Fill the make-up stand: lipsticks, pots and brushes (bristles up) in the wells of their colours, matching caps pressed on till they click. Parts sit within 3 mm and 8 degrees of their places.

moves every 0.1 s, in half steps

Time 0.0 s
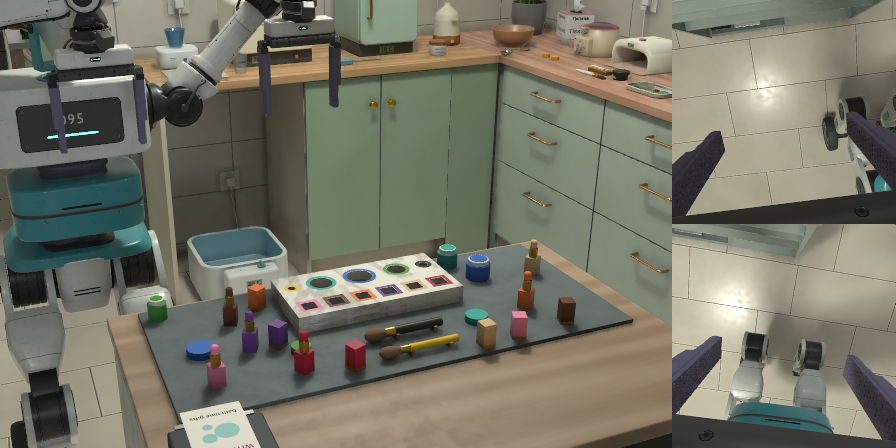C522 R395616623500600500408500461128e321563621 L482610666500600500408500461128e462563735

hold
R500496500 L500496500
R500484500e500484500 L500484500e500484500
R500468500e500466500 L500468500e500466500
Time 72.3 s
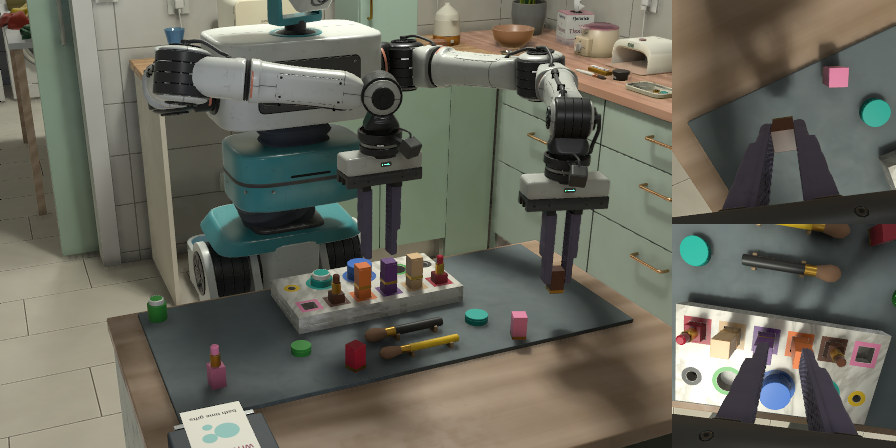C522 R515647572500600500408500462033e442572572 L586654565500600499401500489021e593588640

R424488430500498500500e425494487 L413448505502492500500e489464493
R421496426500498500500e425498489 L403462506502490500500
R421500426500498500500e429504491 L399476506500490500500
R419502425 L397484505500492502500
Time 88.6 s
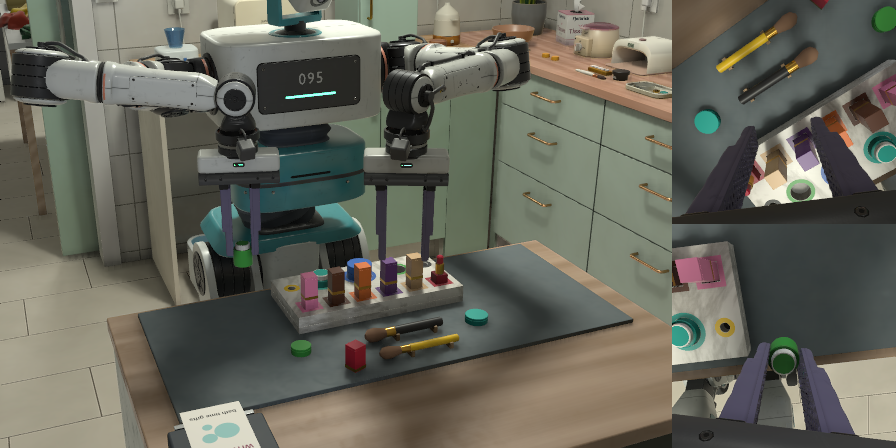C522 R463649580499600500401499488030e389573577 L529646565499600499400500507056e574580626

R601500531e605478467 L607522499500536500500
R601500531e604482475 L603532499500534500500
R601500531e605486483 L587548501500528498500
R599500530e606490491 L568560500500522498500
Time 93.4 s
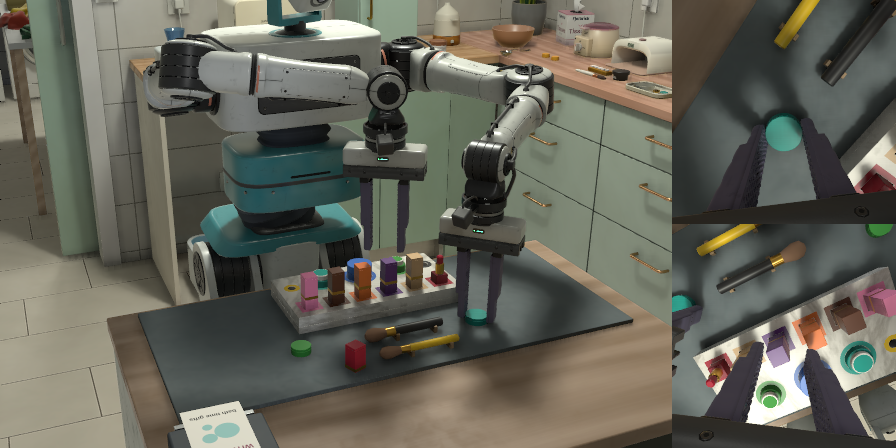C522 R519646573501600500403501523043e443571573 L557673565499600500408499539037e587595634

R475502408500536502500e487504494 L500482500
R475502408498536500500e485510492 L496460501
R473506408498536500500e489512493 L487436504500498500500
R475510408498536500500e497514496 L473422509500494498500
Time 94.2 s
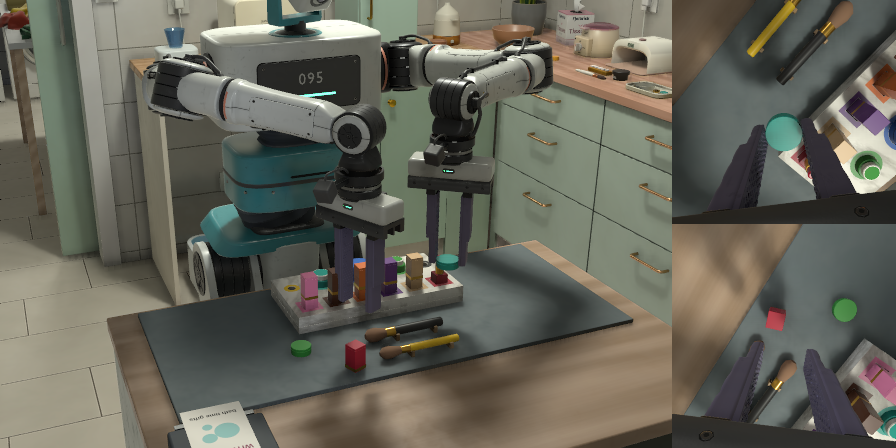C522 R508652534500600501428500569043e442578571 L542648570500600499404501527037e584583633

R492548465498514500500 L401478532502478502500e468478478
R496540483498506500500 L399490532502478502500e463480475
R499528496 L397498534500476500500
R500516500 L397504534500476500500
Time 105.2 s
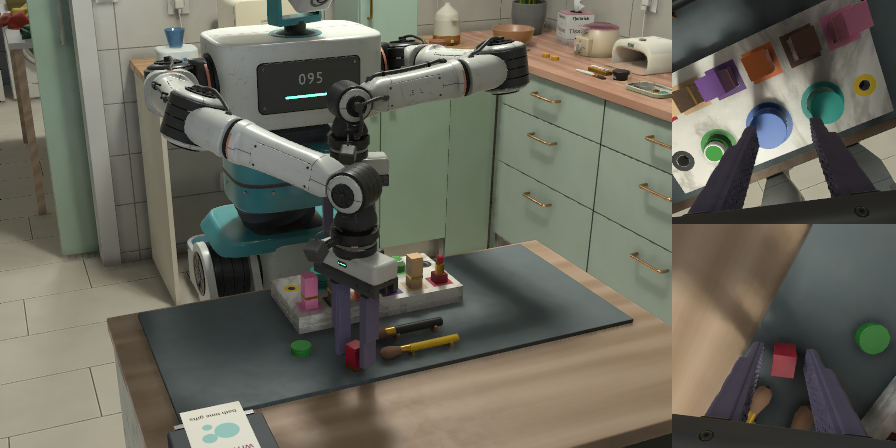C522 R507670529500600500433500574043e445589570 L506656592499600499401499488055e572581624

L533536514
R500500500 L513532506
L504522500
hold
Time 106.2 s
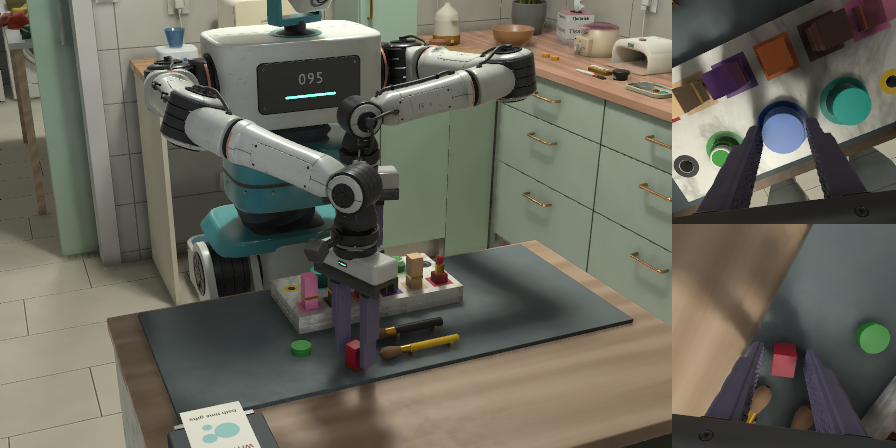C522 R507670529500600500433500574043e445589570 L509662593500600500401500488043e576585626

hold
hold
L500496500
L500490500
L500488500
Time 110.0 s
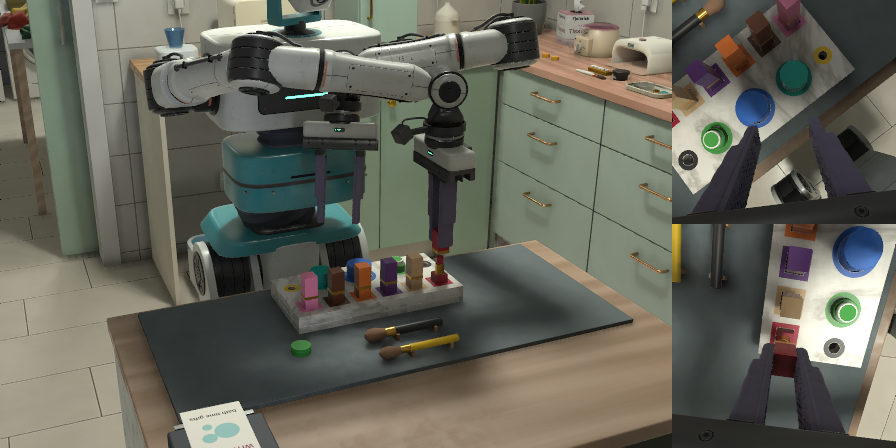C522 R544649588501600500462500593021e469571586 L500646603496595469401500513051e577572630

hold
R500504498
R500508498
R500516500
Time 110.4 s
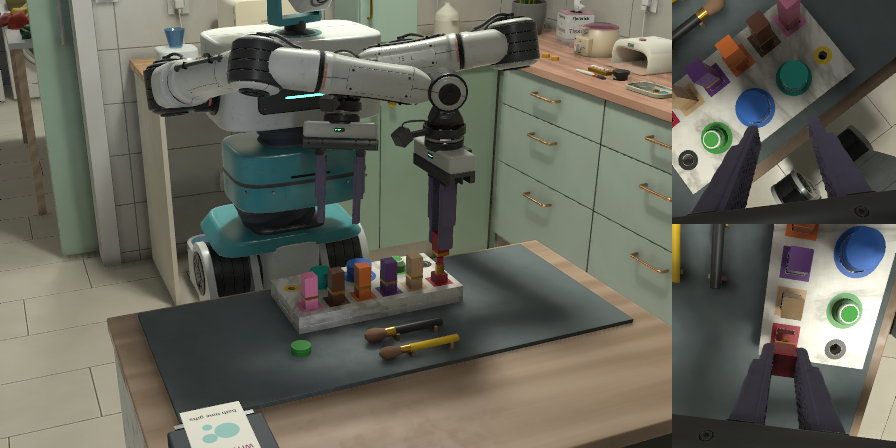C522 R544650587501600500462500593021e469572586 L500646603496595469401500513051e577572630

R498522500
R500528500
R500532500
R500534500
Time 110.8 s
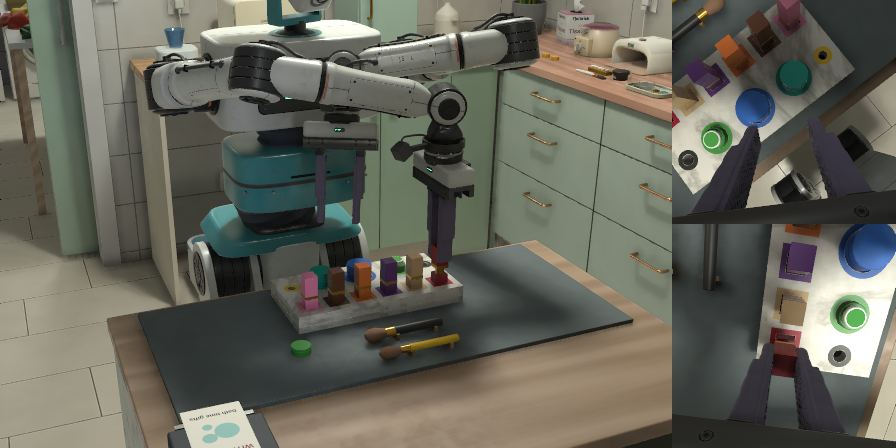C522 R544656588500600500462500593021e469575586 L500646603496595469401500513051e577572630

R500536500
R500536500
R500540500
R500544500
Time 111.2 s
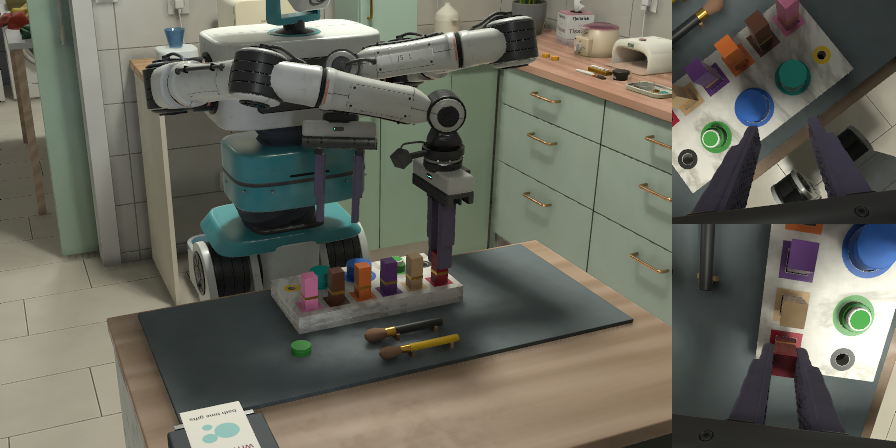C522 R544658587501600500462501593021e470577585 L500645604496595469401500513051e577572630

hold
R498532500
R498518500e504500502
R498502500
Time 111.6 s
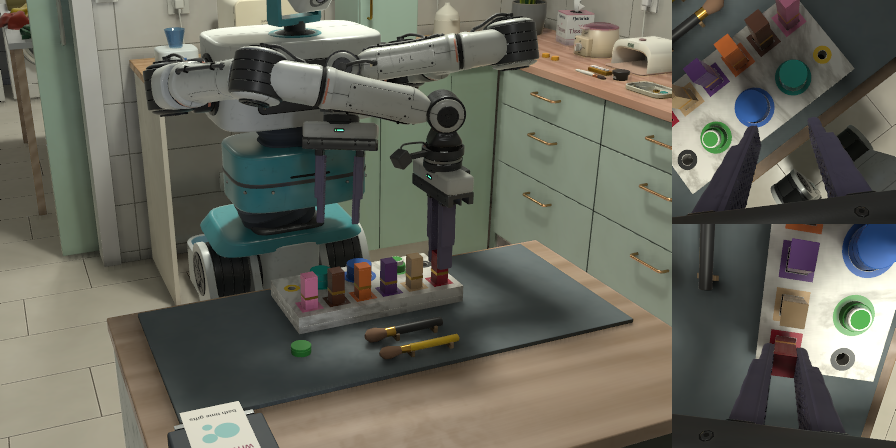C522 R544659587501600500462500593021e470576585 L500646604496595469401500513051e577572630

R500488500
R500486500
hold
hold
R500498500
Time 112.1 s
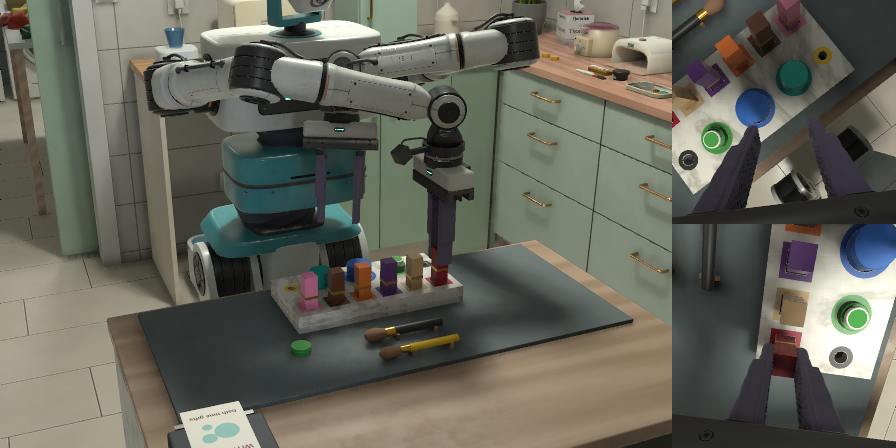C522 R544657587501600500462500593021e470575586 L500646603496595469401500513051e577572630

hold
hold
R500502500
R500508500
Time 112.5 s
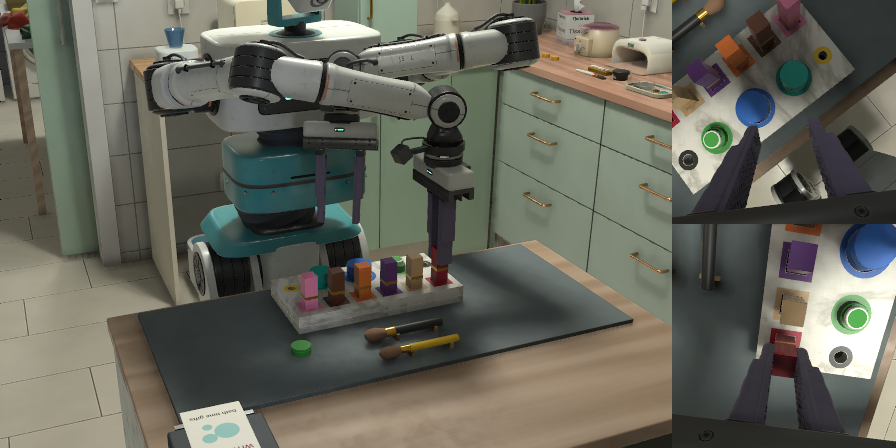C522 R544657588501600500462500593021e470575586 L500646603496595469401500513051e577572630

R500514500500500500512
hold
hold
R500500500
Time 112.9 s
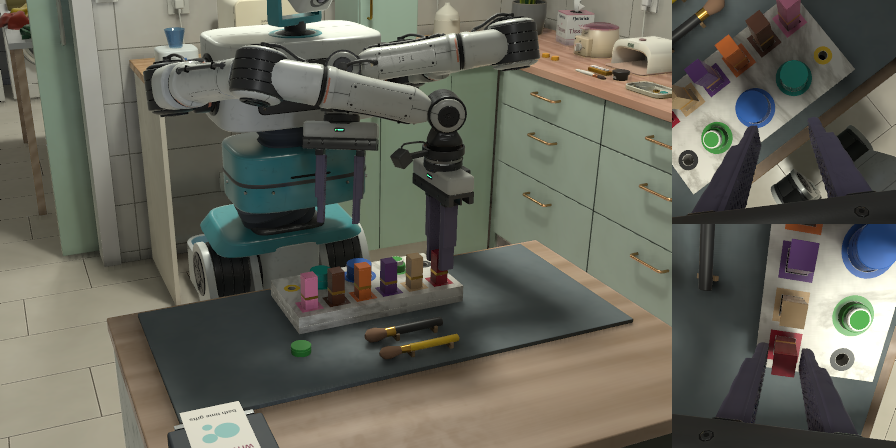C522 R544658588501600500462500593033e470576586 L500646603496595469401500513051e577572630

R500498500
R500488500
R500474498
R495456491
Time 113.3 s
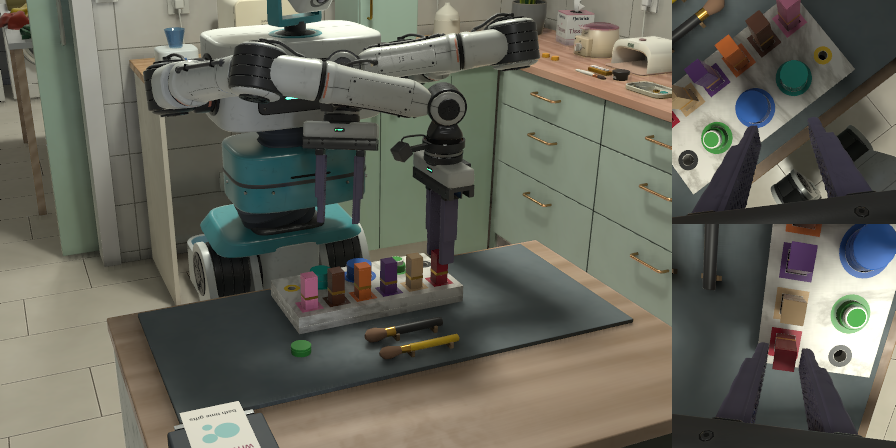C522 R544654587501600500462500593033e469574586 L500646603496595469401500513051e577572630

R486446480502500496500 L500500498
R471454454505500489500 L498500488
R456472430508502485500 L493500473
R448488415508500483500 L488502450e485502488
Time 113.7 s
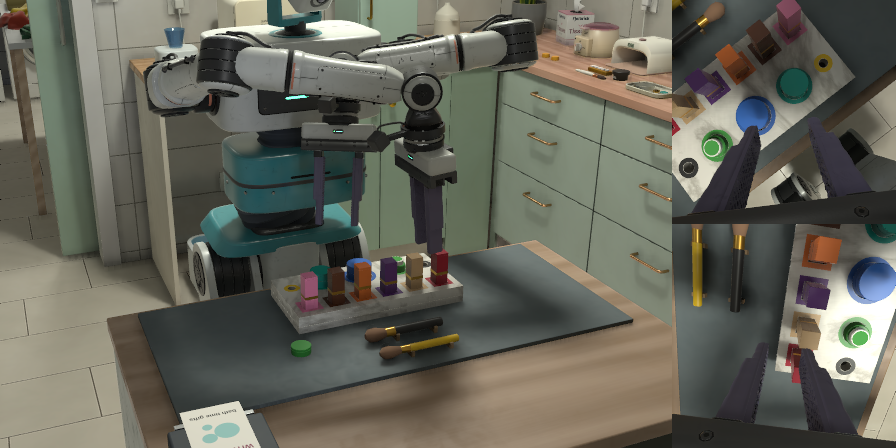C522 R536646576510599504463500593033e458570580 L499646599496595469401500513051e576573629

R446498413508500481500 L485502430e478504483
R447500411508500481500 L481502413e470508478
R447500411508500481500 L480502401e465510475
R447500411508500481500 L479502397
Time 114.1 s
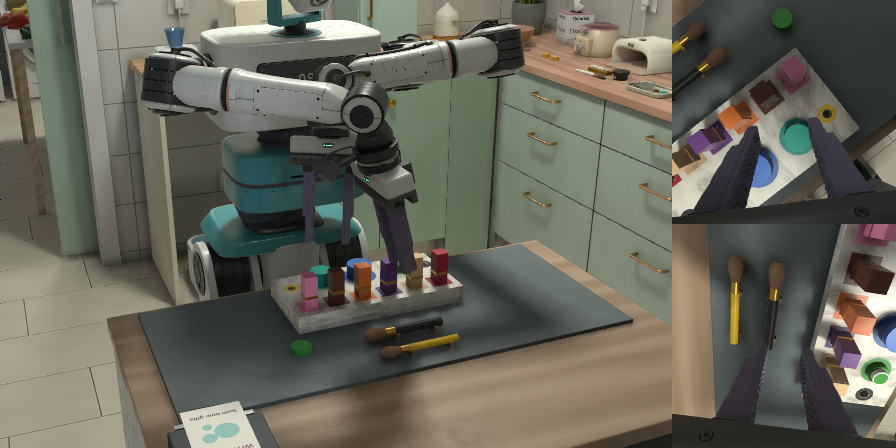C522 R524646556524596510462500593033e438575571 L495646579496595470401500513051e570574625

R447500411508500481500 L477502396
R447498411506500481500 L476504398
R447498411506500481500 L478504399
R448498415508500481500 L478512399
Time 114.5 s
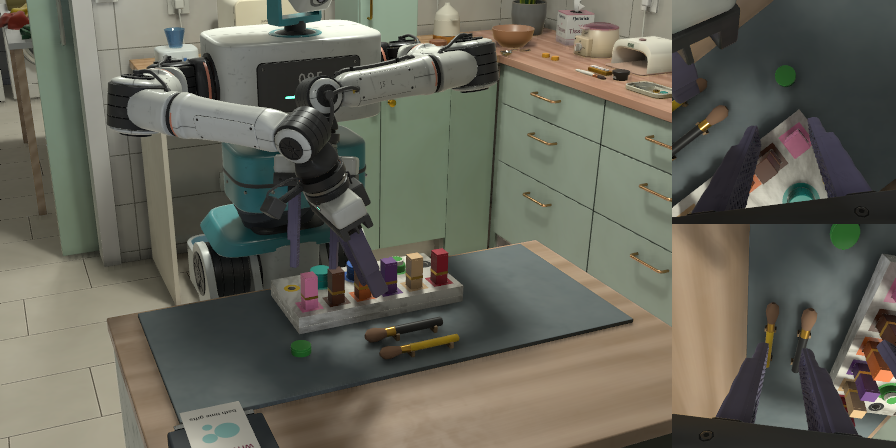C522 R512645536539591516462500593033e425582568 L490647557496595470401500513051e558579618

R451500421508500483500 L478524403
R462500435504500486500 L482544419
R470500450503502490500 L487560442e453534488
R480500467503502494500 L492562467e471534492
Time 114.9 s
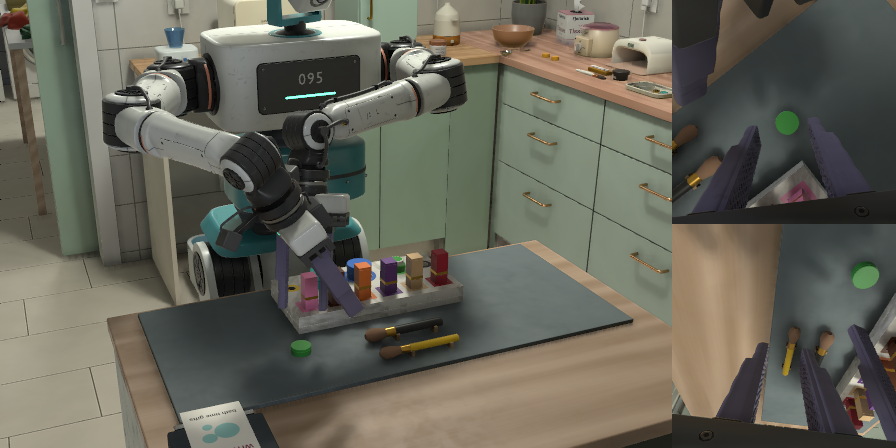C522 R504645523548586519463500593033e422588567 L487658542496595470401500513051e544586614

R488500480500500496500 L496552483e486528496
L499538494e498520500
R500500498 L498522498
L500510500
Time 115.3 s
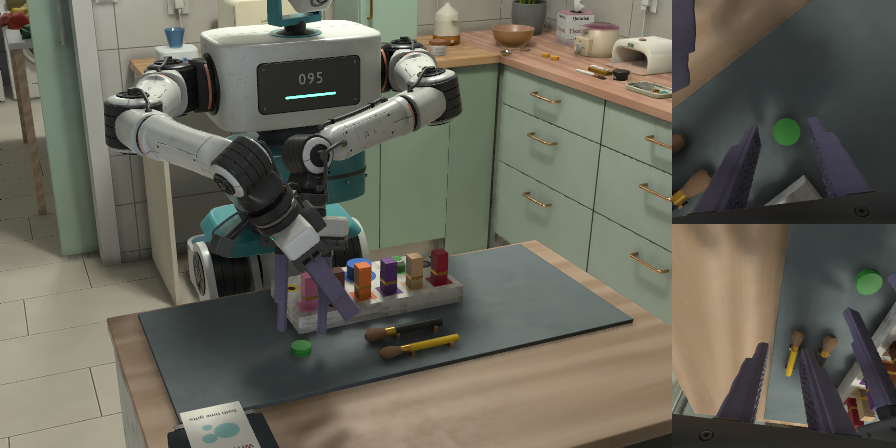C522 R503645522549585519463500593033e423589567 L486665540496595469401500513051e542591613

hold
hold
hold
L498504502
L498508504
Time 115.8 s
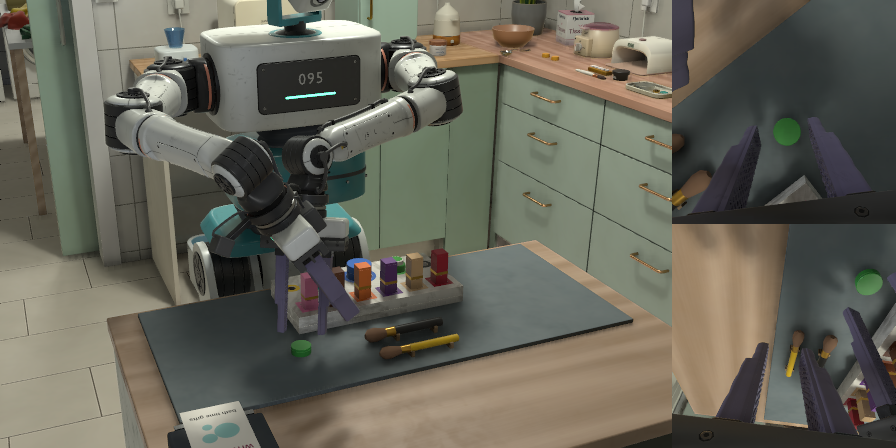C522 R503645522549585519463500593033e423589567 L486665540496595469401500513051e542592613

L498514504
L498518502
L498520500
L500520500
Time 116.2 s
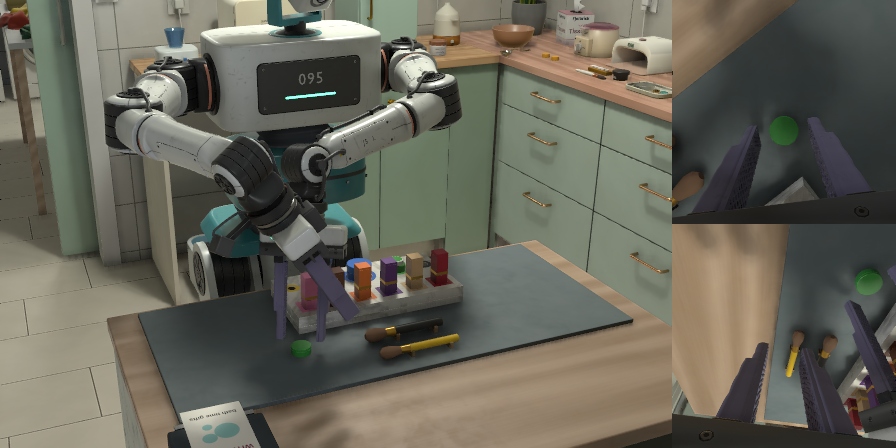C522 R503645522549585519463500593033e423589567 L486669541496595469401500513051e542594613

L500516500
L500512500
hold
hold
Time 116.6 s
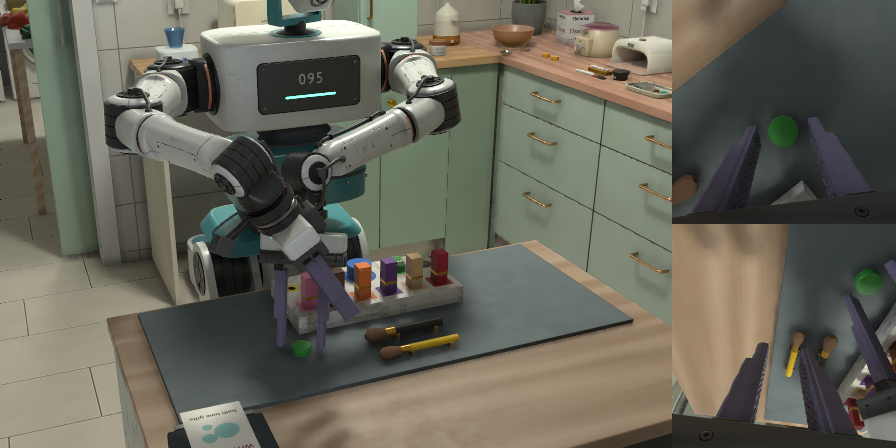C522 R503645522549585519463500593033e423589567 L486672541496595469401500513051e542595613

L502498500500500500466
hold
L500500500
hold
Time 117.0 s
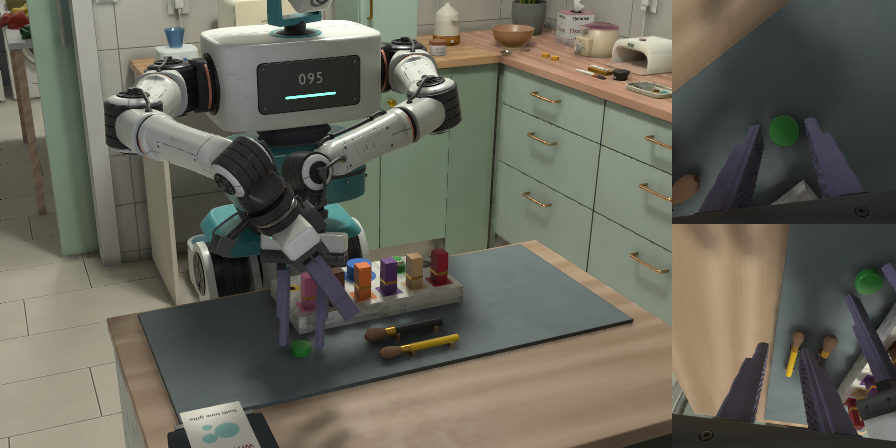C522 R503645522549585519463500593033e423589567 L486672541496595469401500513033e542595613

hold
hold
L500498500
L500488500
R500500502 L502472502
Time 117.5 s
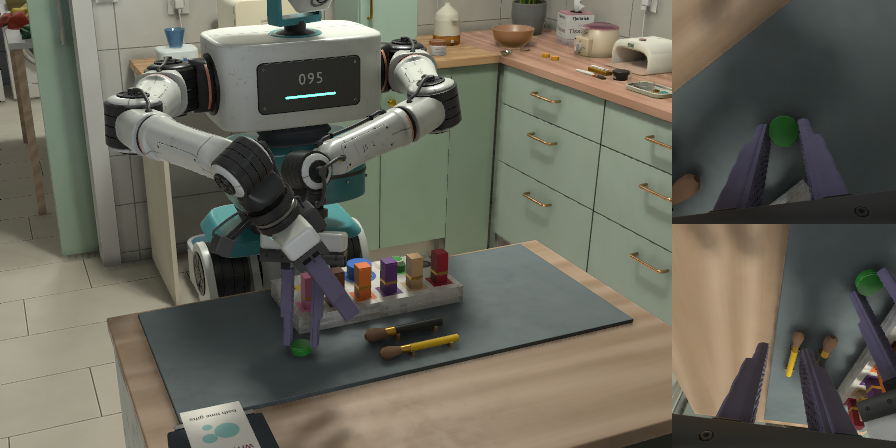C522 R503645522549585519463500593033e423589567 L486671541496595469401500513030e542595613

R507502509500500498500 L507446509
R516506518502500496500 L512424518e526450505
R528514534503500494500 L524416535
R540520549503500490500e482508498 L536420553
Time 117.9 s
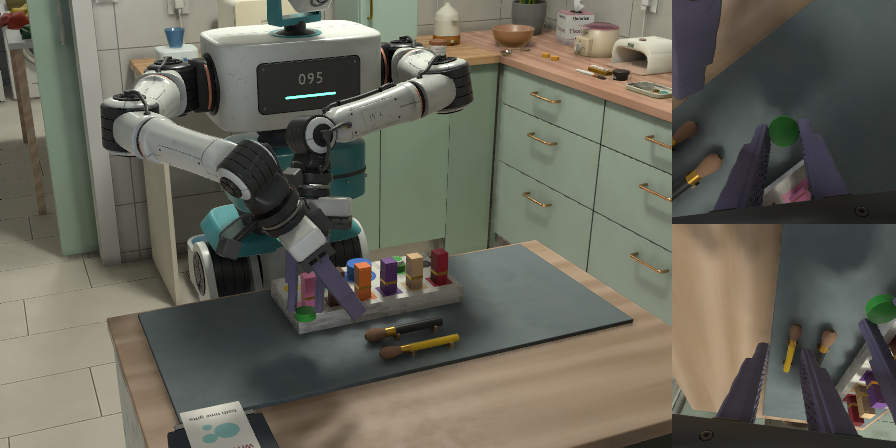C522 R507647526551584520463500593033e421590567 L489656545496595469401500513030e549585615

R553524563505500489500 L548436570
R560526570506500487500 L556456582
R561528574506500487500 L560474588e589470543
R559530574506500487500 L561486592e585478547
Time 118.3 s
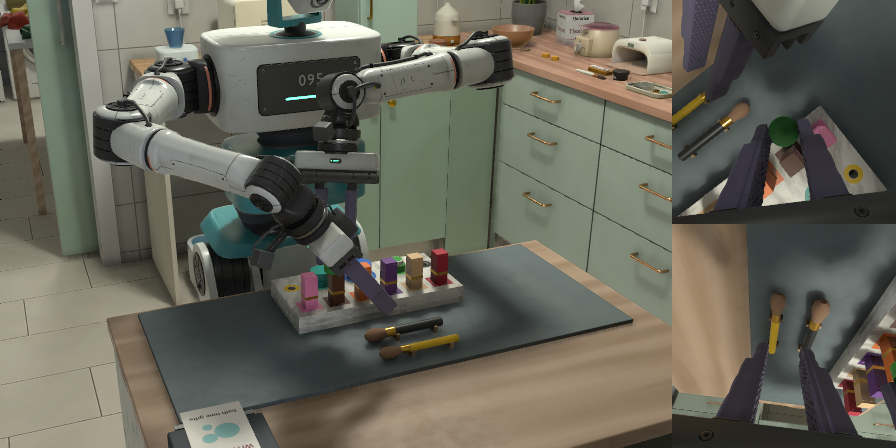C522 R519652541558578523463500593033e418594567 L500645562496595468401500513030e567577622

R556530567506500487500 L563496593e582486553
R549532559505500489500 L563504593
R537530543503500490500 L563510593
R525530529503500492500 L561516592
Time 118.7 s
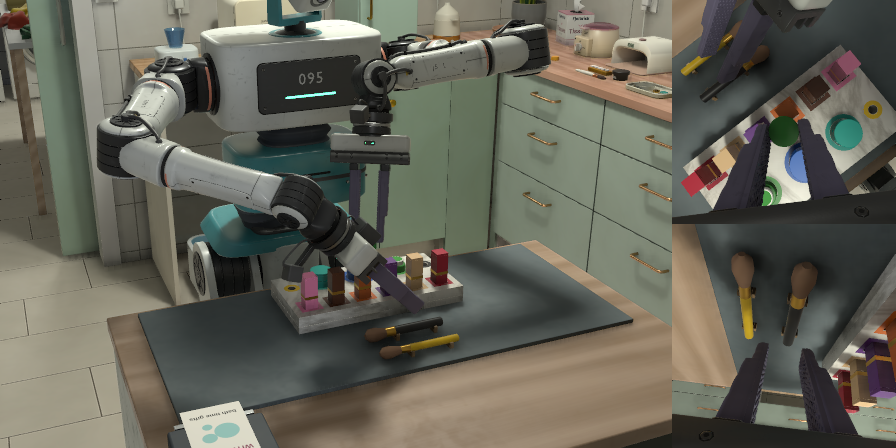C522 R530659553565572526463500593033e419599567 L514645582496595468401500513030e585576635

R512524516 L558526586
R503518504 L551536575
L537544555e537518543
L522546533
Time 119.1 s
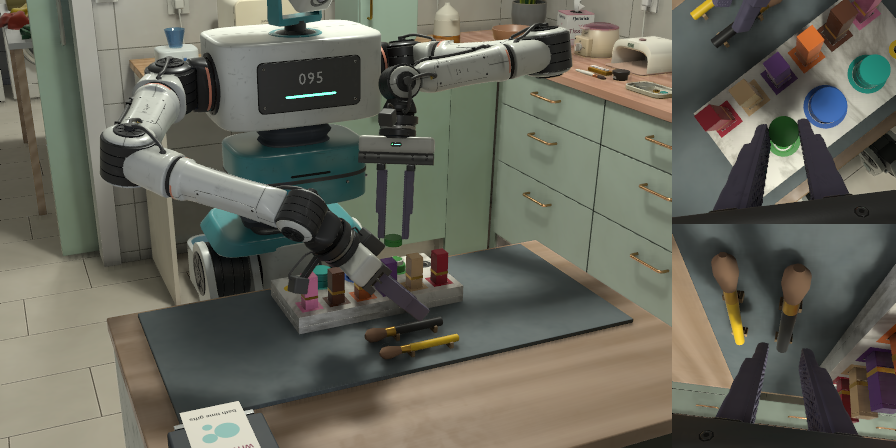C522 R532663555566571526463500593033e420602567 L525652598496595469401500513030e597579647

L508538515
L503526504
L500512500
hold
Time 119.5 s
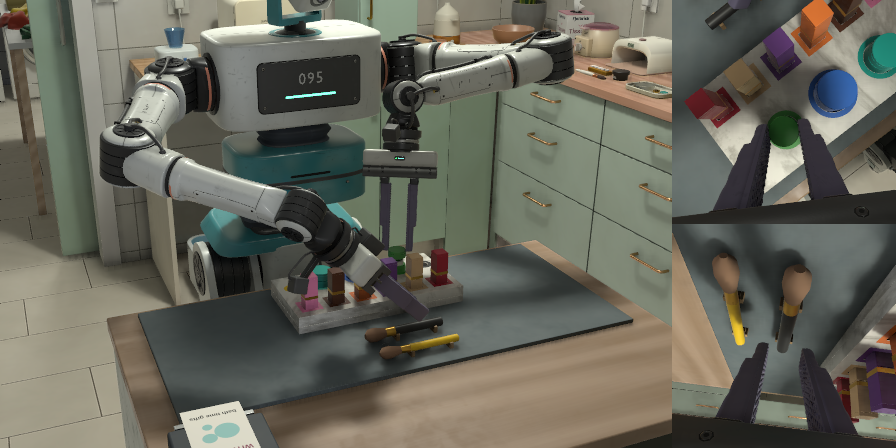C522 R532663555566571526463500593033e420602567 L526658600496595469401500513030e598582648

L500500500
hold
R500502500
R500504500 L500502500
R500508500 L500504500
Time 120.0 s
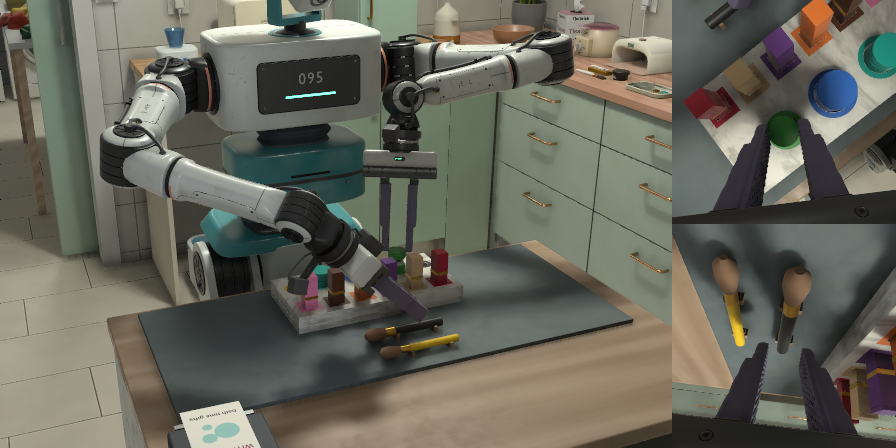C522 R532664555566571526463500593033e420602567 L526658600496595469401500513030e598583648

R502512500 L500508500
R502516500 L498512500
R500520500 L498512500
R500522500 L500510500500500500512
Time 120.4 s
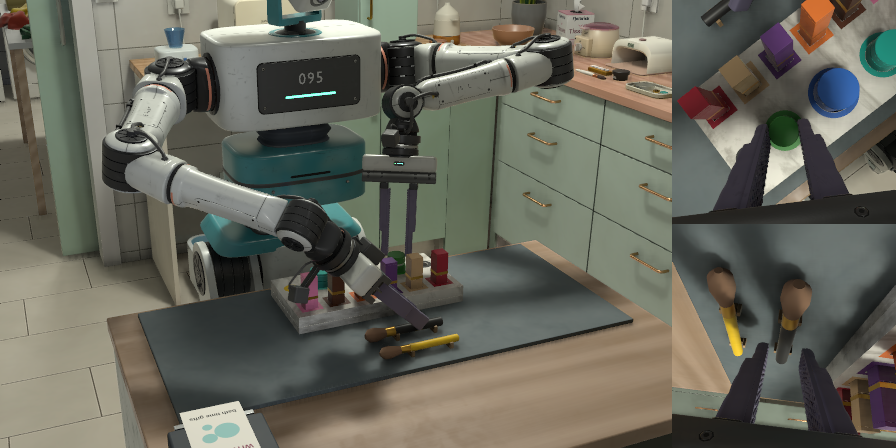C522 R532668555566571526463500593033e420604567 L526660600496595469401500513030e598584647

R500520500
R500518500
R500514500 L500498500508500499500
R500508500 L500496500516500498500
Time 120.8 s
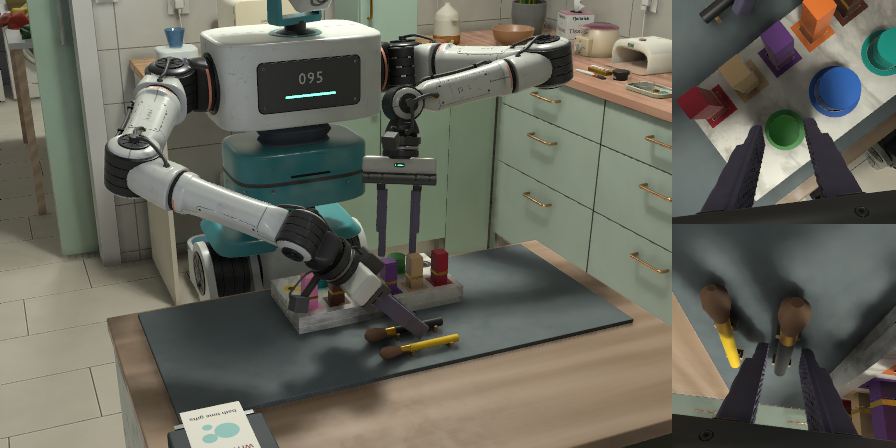C522 R532671555566571526463500593033e421607568 L526660600496596473401500513042e597584647

R500504498 L500494500520500499500
L500496500521500497500
L500494500521500497500
R500500502 L500494500520500499500
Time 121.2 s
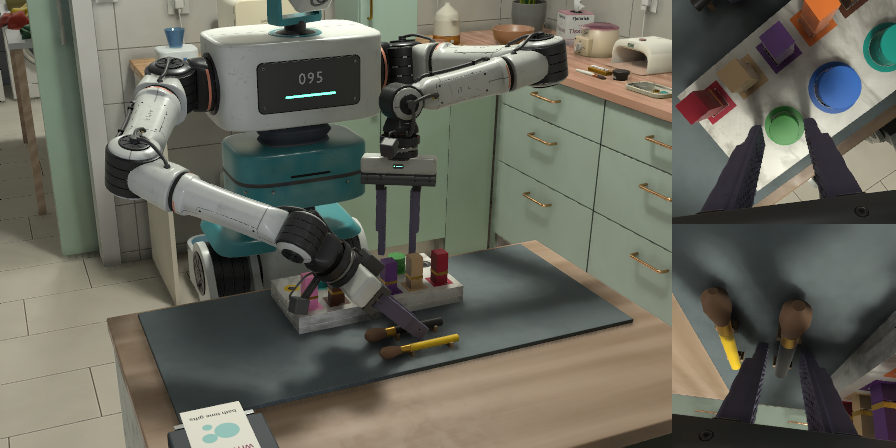C522 R532671555566571526463500593033e421607568 L526659600498599489401500513042e594582642

L500494500520500499500
L500494502519500496500
L500496500510500497500
hold
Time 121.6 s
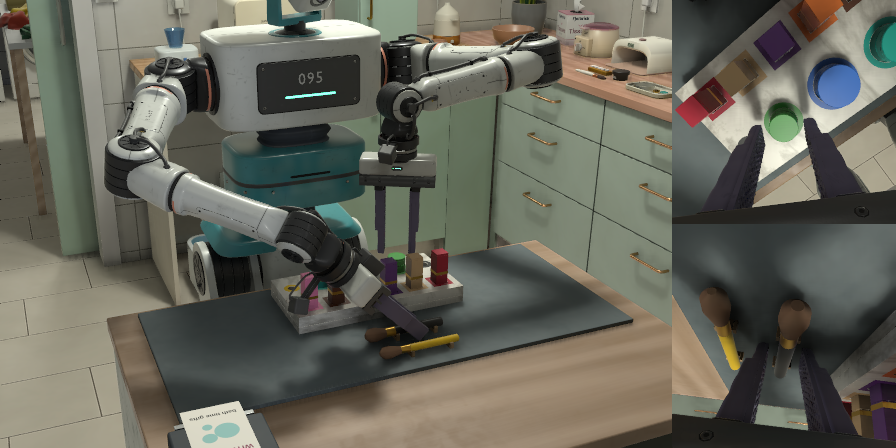C522 R532671555566571526463500593033e421607568 L526658600500600500401500513042e590582638

L500500500500500500500
L500500500500500500467
hold
hold
hold
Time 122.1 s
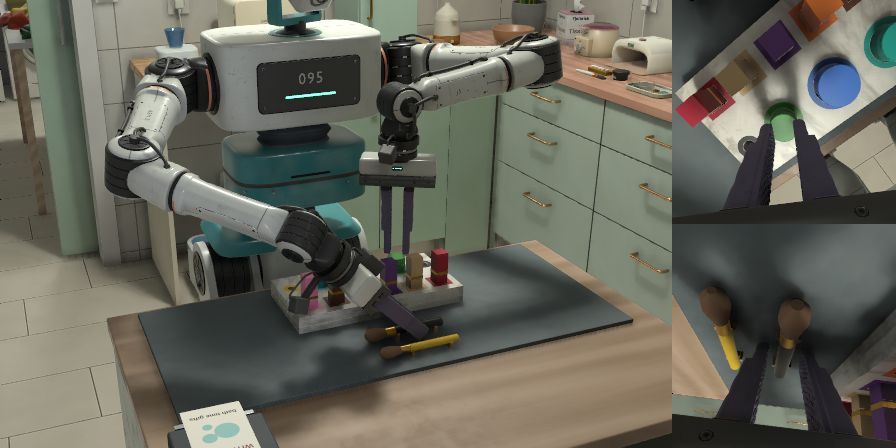C522 R532671555566571526463500593033e421607568 L526658600500600500401500513010e590582638

hold
hold
L500502500
L500512500
L500522500
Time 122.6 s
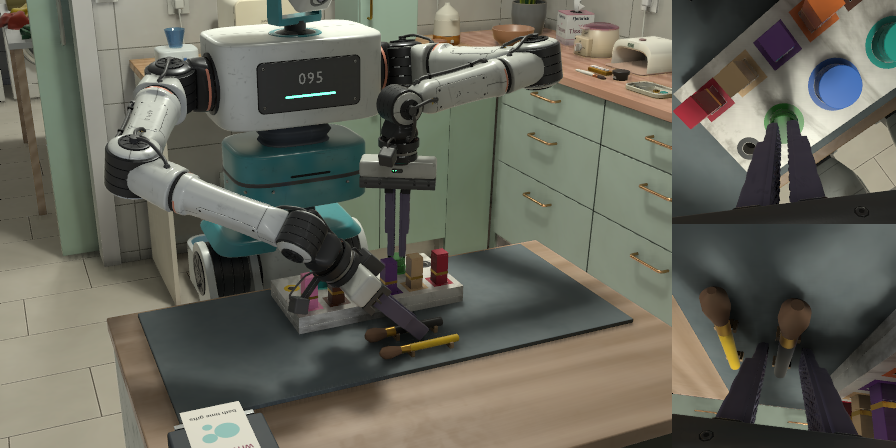C522 R532671555566571526463500593033e421607568 L526660600500600499401500513008e590582638

L500530500e497506496
L500536500e499512496
L500540500e500520496
Le499518496
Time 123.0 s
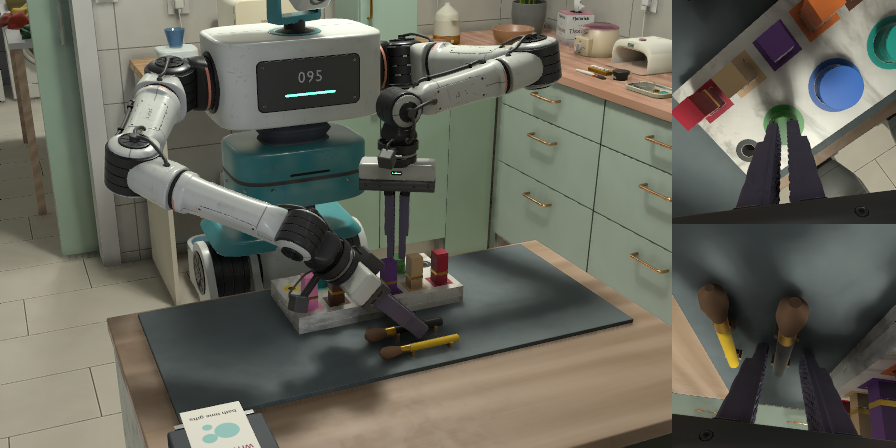C522 R532671555566571526463500593033e421607568 L526660600500600499401500513008e590582638

L502526500
L502512500
L502498500
L500486500500500500534
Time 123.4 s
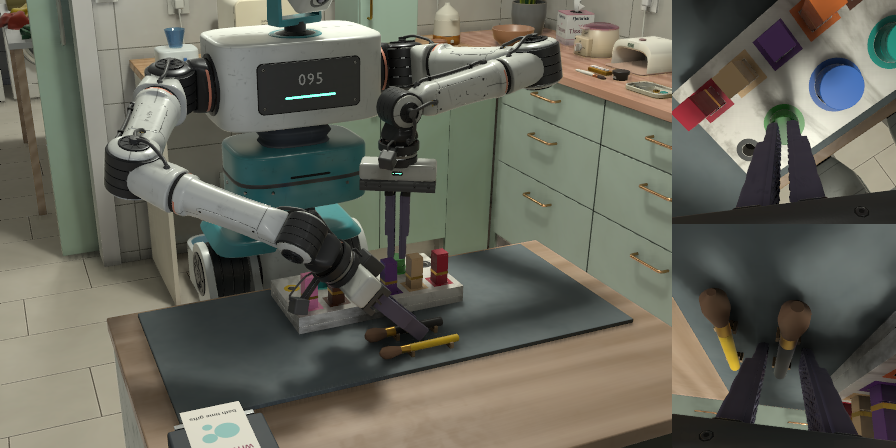C522 R532672555566571526463500593033e421607568 L526660600500600500401500513008e590582638

L500484500
hold
hold
hold
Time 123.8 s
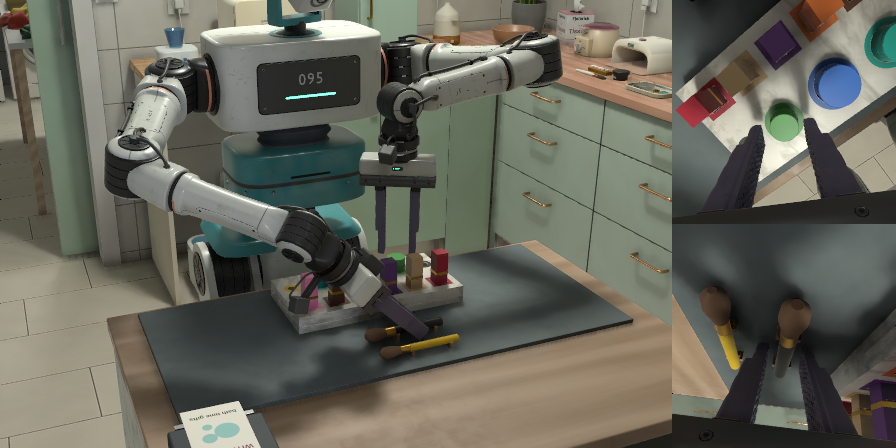C522 R532671555566571526463500593033e421607568 L526658600500600500401500513042e590581638

hold
L500502500
L500510500
L500518500
L500518500
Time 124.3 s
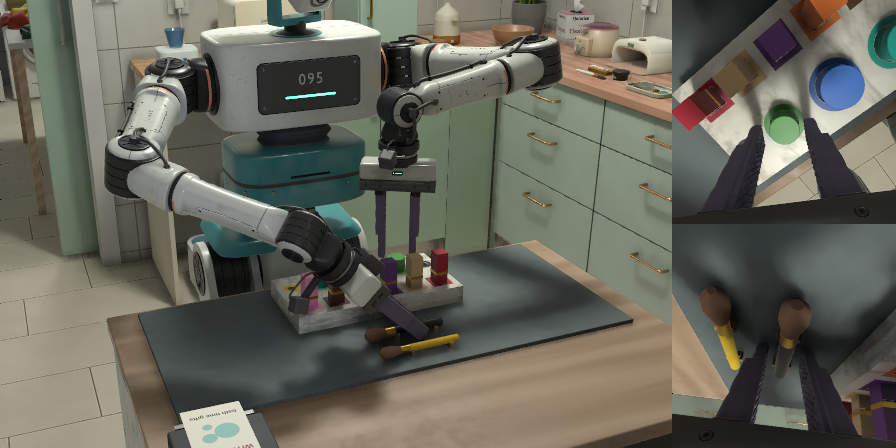C522 R532671555566571526463500593033e421607568 L526661600500600500401500513042e590582638

L500514500
hold
hold
L498500500500500500474
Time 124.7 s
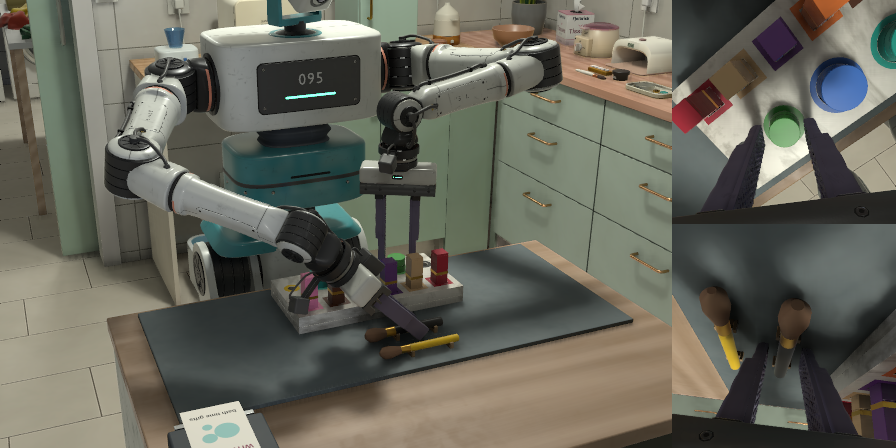C522 R532671555566571526463500593033e421607568 L526662600500600500401500513042e590583638

hold
hold
hold
hold
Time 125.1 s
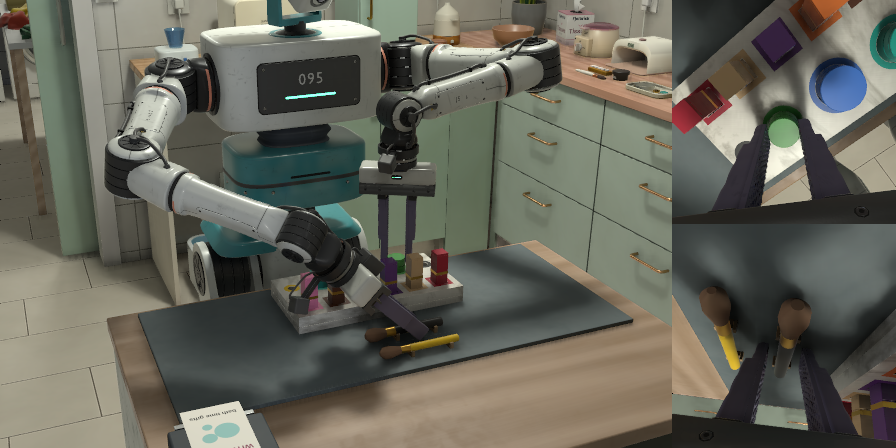C522 R532671555566571526463500593033e421607568 L526662600500600500401500513031e590583638

hold
hold
L500494500
L500488500
L500490500
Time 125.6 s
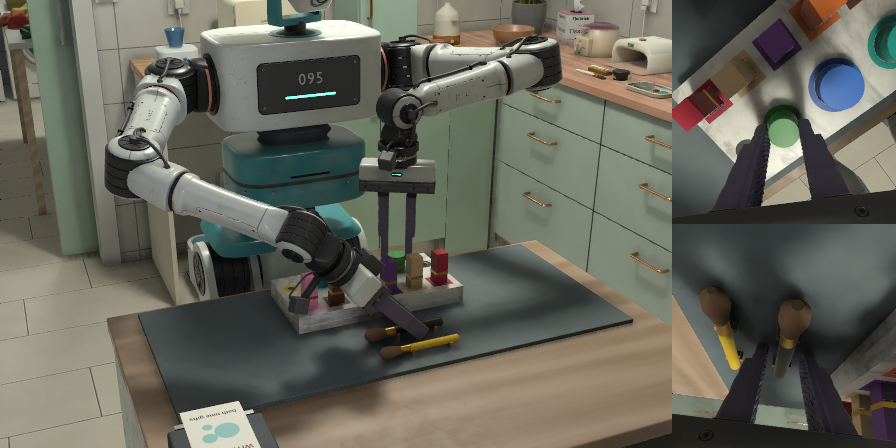C522 R532671555566571526463500593033e421607568 L526661600500600500401500513031e590583638

hold
hold
L502510500
R500500500500500500476 L500518500500500500512
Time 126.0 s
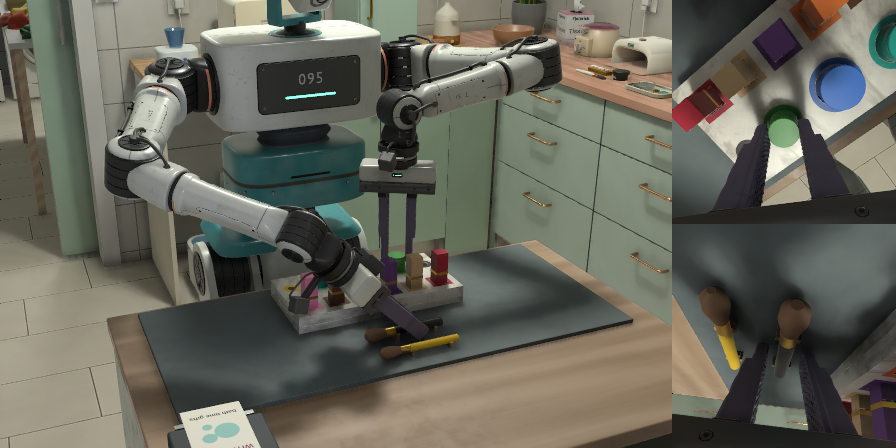C522 R532671555566571526463500593033e421607568 L526662600500600500401500513031e590583638

L500514500
hold
hold
hold
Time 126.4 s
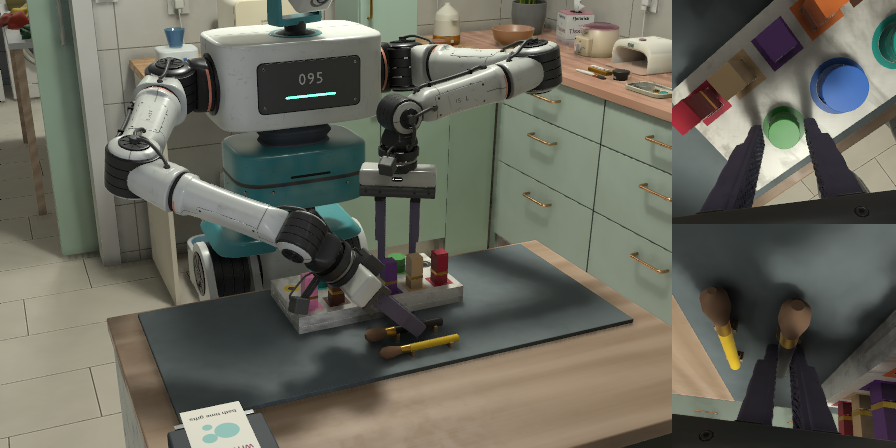C522 R532671555566571526463500593014e421607568 L526663600500600500401500513043e590584638

hold
R500498500 L500498500
R500488500 L502486500
R500470500500500500490 L508472501
R502444502502504502500 L532460504
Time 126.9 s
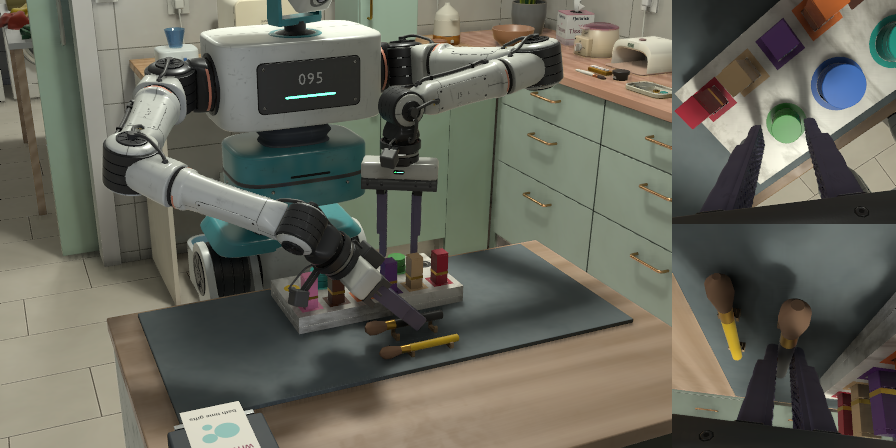C522 R532667555566571526463500593014e420605568 L528659600500600500401500513043e591583639

R501422506505508507500 L557454509e536478549
R502414514512514514500 L583458512e544480566
R501418522518522518500 L599468516e549490579
R503434525520526519500 L601476517
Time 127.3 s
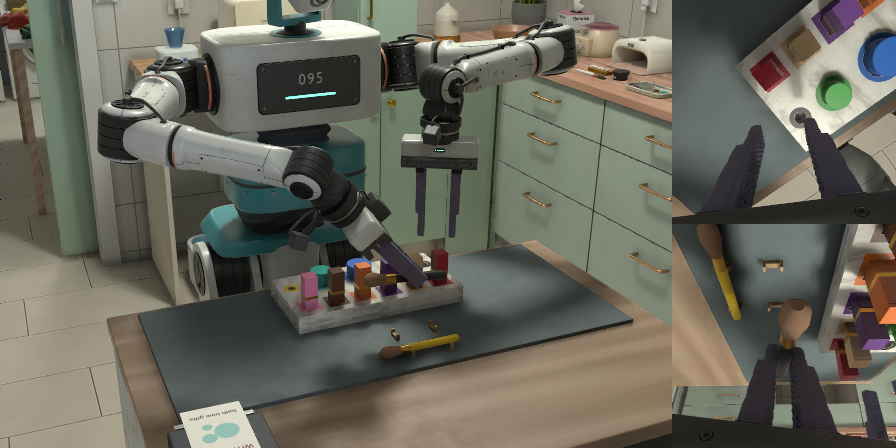C522 R532649559561575525477487596014e420592567 L546650603499600499401500513043e600579653

R503450525520526519500 L595478514
R503462525522526519500 L577482510
R503472525522526521500 L561486510
R503478525520524521500 L541490507
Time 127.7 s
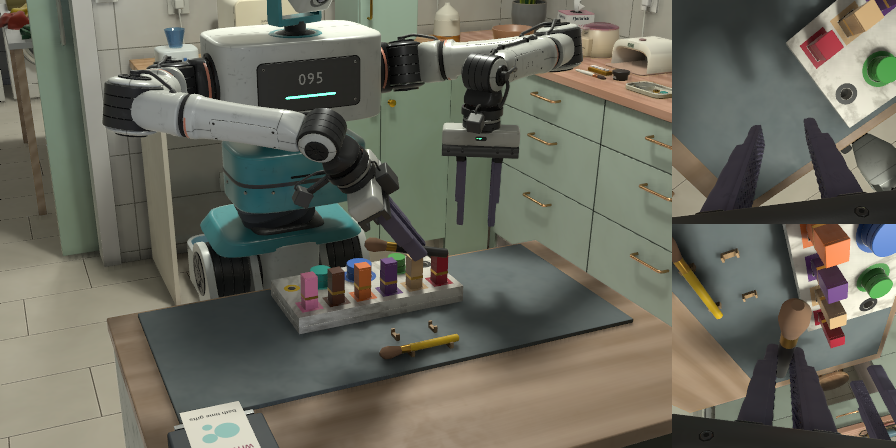C522 R533641564555580526499470595014e423582568 L562647605499600500401499514043e606581666

R501482524520524521500 L526494503
R501486524520526519500
R503486525520528519500 L502500500
R503490527520526521500e523470509
